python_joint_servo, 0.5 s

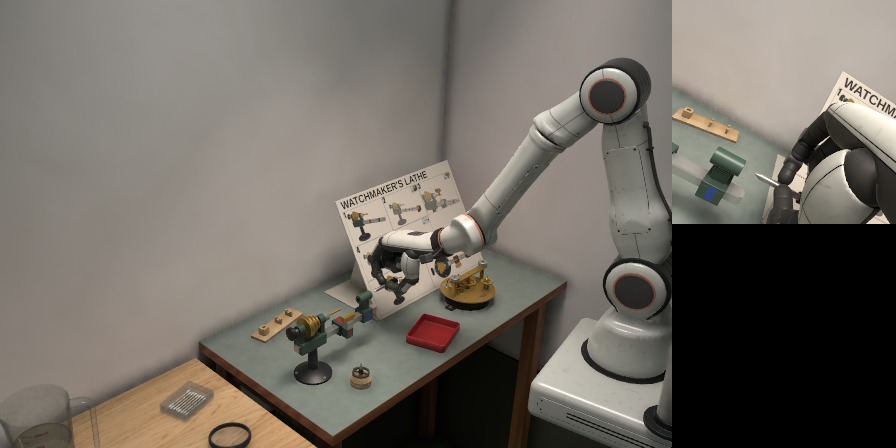R joints -1 11 139 20 -30 8, 614 19 128, 32 6 -95, 93 -19 31, 0, tips 24 54 155, 27 76 157, 9 64 89, -15 61 79, -31 60 72. Torso joints 517. Camera -179 1292 978, 54 -73 -42, -81 -59 0
arm.servo_j([-0.025, 0.185, 2.433, 0.341, -0.518, 0.142])
arm.gripper.move(0.000)
arm.move_thumb(0.024, 0.054, 0.155)
arm.move_index(0.027, 0.076, 0.157)
arm.move_middle(0.009, 0.064, 0.089)
arm.move_ring(-0.015, 0.061, 0.079)
arm.move_little(-0.031, 0.060, 0.072)
torso.move(0.517)

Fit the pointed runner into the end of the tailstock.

arm.servo_j([-0.050, 0.186, 2.429, 0.406, -0.513, 0.093])
arm.gripper.move(0.001)
arm.move_thumb(0.026, 0.063, 0.150)
arm.move_index(0.028, 0.067, 0.152)
arm.move_ring(-0.015, 0.062, 0.079)
arm.move_little(-0.030, 0.059, 0.072)
